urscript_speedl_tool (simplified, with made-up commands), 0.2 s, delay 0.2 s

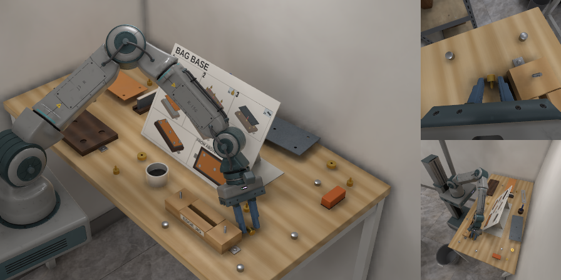R 101 1183 1158, 23 86 -45, -89 0 -45, 28. Base. Camera 1202, 0 62 79, 100 0 0

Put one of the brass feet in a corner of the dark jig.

speedl(in_tool([0.000, 0.000, 0.000, 0.00, 0.00, 0.00]), a=5)
rq_move(255)
set_base([0.000, 0.000, 0.00])
